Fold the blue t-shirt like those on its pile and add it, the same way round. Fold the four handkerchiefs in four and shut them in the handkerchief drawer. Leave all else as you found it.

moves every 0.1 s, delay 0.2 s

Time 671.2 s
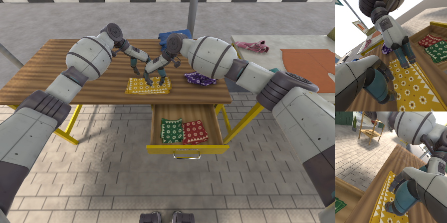C555 R485633395500600501400500502036t522530653i530586655m506586655e596579325 L466635417500600499401500485037t521470654i530414655m506413655e402590314 E500556

R487511501501498500500 L511511498
R494507501 L504507498500500500500
hold
L500500500
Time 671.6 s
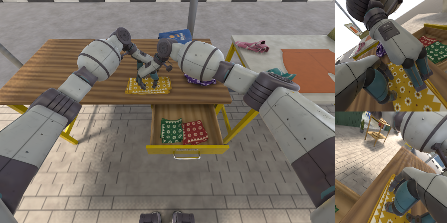C556 R476639395500600503400500493036t522530653i530586655m506586655e587581327 L474641416500600497400500493037t521470654i530414655m506413655e409591316 E500556

hold
hold
R500503500 L500503500
R500507501 L500506499
R500509501 L501509499
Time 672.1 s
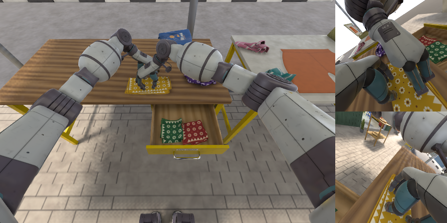C556 R475639395500600503400500493036t521530653i530586655m506586655e586581327 L474641416500600497400500493037t521470654i530414655m506413655e409592316 E500556

R500508501 L501508499
R500505501 L500505499
hold
hold
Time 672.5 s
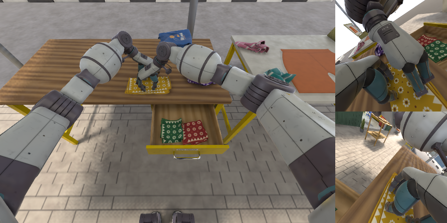C556 R475643395500600503400500493036t522530653i530586655m506586655e586583327 L474644416501600497400500493036t521470654i530414655m506415654e409593316 E500556

hold
hold
hold
R500499500
L500499500
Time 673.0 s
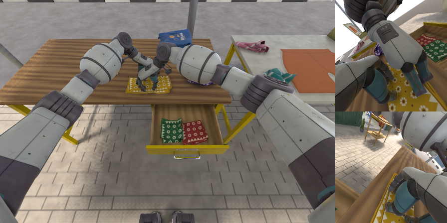C556 R475643395500600503400500493036t522530653i530586655m506586655e585583326 L474645415500600497400500493036t521470654i530414655m506414655e409593316 E500556

hold
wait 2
L500501500
R500502500 L500502500
R500503500 L500503499
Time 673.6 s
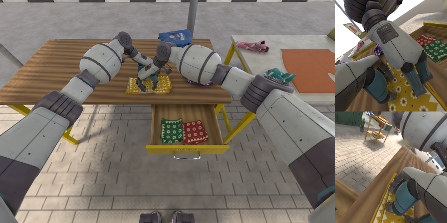C556 R475643395500600503400500493036t522530653i530586655m506586655e586583326 L474644415500600497400500493037t521470654i530414655m506413655e409593316 E500556

R500504500 L500504500
R500503500 L500504500
R500503500 L501503500
R500504500 L500504500
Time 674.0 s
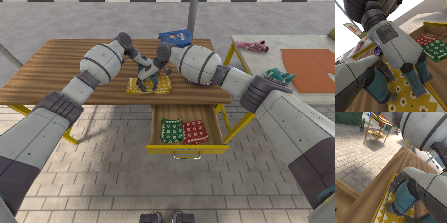C556 R476644395500600503400500493036t521530653i530586655m506586655e585583326 L474645415500600497400500493037t521470654i530414655m506414655e409594315 E500556

L500504500t501500499
Ri500501500 Lm499500500
Lt501499499
R500504500
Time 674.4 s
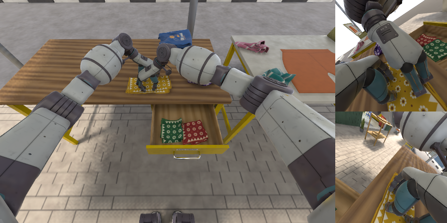C555 R475644396499600503400500493036t521530653i530585655m506586655e585584327 L474646416500600497400500493037t521471654i530414655m506414654e409594316 E500556

Lm500499500
L500504500
hold
Li499499500m500498501
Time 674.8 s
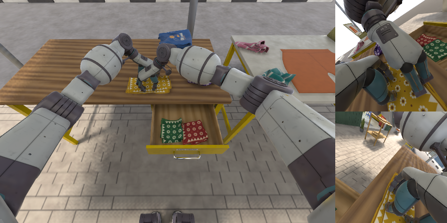C555 R475644396500600503400500493036t521530653i530586654m506586655e585584326 L474646416501600497400500493035t521470653i530414655m505415654e409594316 E500556

Ri501502500 Lt500500501
hold
Li500499500
hold
Ri500501501
Lm501498501
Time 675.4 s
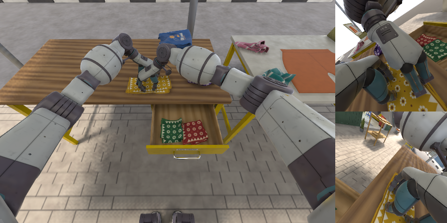C555 R475644396500600504400500493036t521530653i530586654m506586655e585584327 L474646416500600497400500493036t521470653i529414654m505414654e409594316 E500556

hold
L499504500500500499500i501499500
hold
Ri500502500 Lt500501500
Li500501500
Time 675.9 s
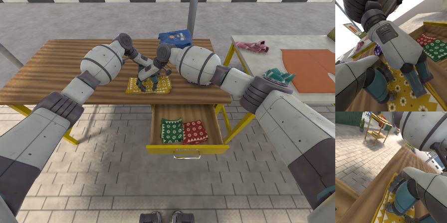C555 R475644396499600504400500493036t521530653i530586655m506586655e585584326 L474646416501600497400500493036t521470654i530414654m506414654e409594316 E500556

Lm499499500
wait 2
Rt500502500i500500501m500498500 Lt500499500i500501500m500501500
Rt500503500i500499500m500499500 L499505501499500499500t500498500
Rt501508498i500496499m500497499 Lt501492498i500504499m500502499
Rt501515497i500491498m500495499 Lt501485497i499509498m500505499
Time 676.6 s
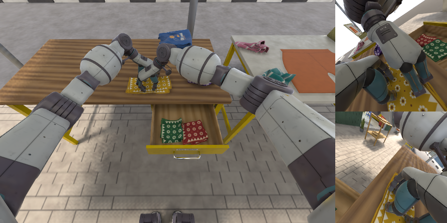C555 R475644396500600504400500493035t521530653i530586655m506585655e585584327 L474646415501600497400501493035t521469653i530414654m506414654e409594315 E500556

R501504501500500501500t502521495i500487497m500492498 L500505500500500499500t502478494i499513497m500507498
R501504501t502521494i499486497m500492498 L500504500t502478494i500513497m500508498
R502504500t502516495i499488497m500493498 L499504500500500499500t502483494i500511497m500507498
R501503499500500500500m500495499 L499503500500500499500t501490497i500508498m500505499
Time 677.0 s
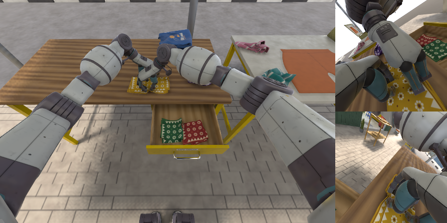C556 R475644396498600504400499493010t522547650i530576653m506579653e585584326 L474646415502600497400502493011t523453649i529424652m506419653e409594315 E500556

R501503499t501507498i500493498 L499503500500500499500i500508498m500505500
R500504500499500501500m500497500 L499504500500500499500t500492498
R501505500t501508498i500492498m500497500 L499505500t500491497i500510497m501505499
Rm500497500
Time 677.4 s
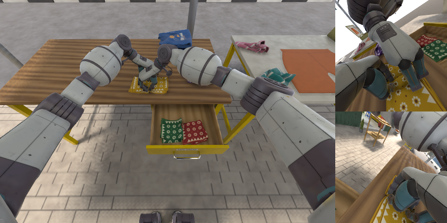C555 R476645396498600504400498494000t522552649i529572652m506574652e586584326 L474646415504600497400504493000t524447648i530428652m506425652e409595315 E500556

R501505499500500500500t502511496i500490497m501496499 L498505500500500499500t500490497i499511497m500504500
R501506500500500501500t502512496i500489497m501495499 L498506500t500489496i499512497m500503500
Rt502513495i500488496 Lt501488495i499512496m500504499
R501505500t502514495i500487496m500495499 L499506500499500500500t501487495i500514495m500504499
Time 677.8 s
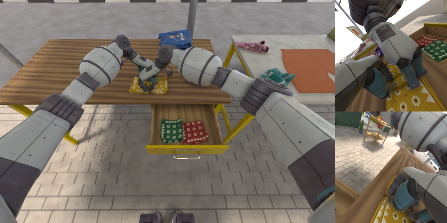C555 R476645396496600503400497494000t522552649i529572653m506571652e586585326 L474647416505600497400505493000t524446649i530428653m506428652e409595315 E500556

Rt502515494m500495498 L498506501t501486495m500504499
R501505500500500500500i500486495 L498505501500500499500
Rt502516494m500495498 Lm500504499
Lt501485494i499515495
